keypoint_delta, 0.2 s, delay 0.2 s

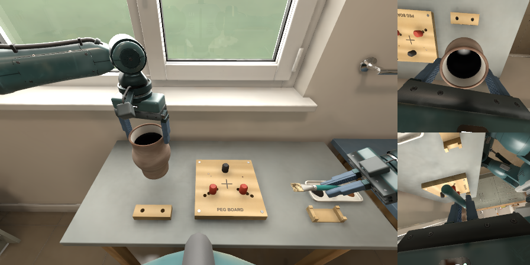R 323 373 228, -77 64 1, -1 0 -100, 11. L -138 300 343, 0 100 -1, -98 0 18, 95. Base. Head 0 40. Camera 519, 0 64 77, 100 0 0

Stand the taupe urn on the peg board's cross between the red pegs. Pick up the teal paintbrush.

R501501500499498489499499511 L606498490510501498490501501 B500500500 E499500
